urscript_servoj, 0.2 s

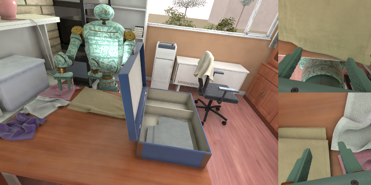R joints 55 7 -18 74 65 -129 -115, 629 -185 140, 26 7 -96, -3 -100 -8, 50. L joints 42 -1 -55 95 86 -147 -74, 402 -30 58, 5 -2 -100, -27 -96 0, 82. Torso joints 320. Base. Camera 1538 280 709, -85 6 -52, 2 100 9
servoj([0.9668, 0.1180, -0.3163, 1.2934, 1.1421, -2.2428, -2.0020]) # right
rq_move(140) # right
servoj([0.7276, -0.0244, -0.9616, 1.6653, 1.5073, -2.5656, -1.2898]) # left
rq_move(65) # left
set_torso([0.320])
set_base([0.000, 0.000, 0.0000])

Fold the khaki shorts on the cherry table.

servoj([0.9714, 0.1130, -0.3256, 1.2454, 1.1142, -2.1874, -2.0111]) # right
servoj([0.7425, -0.0417, -1.0095, 1.6542, 1.4193, -2.5036, -1.2997]) # left
rq_move(83) # left
set_base([0.000, 0.000, 0.0004])
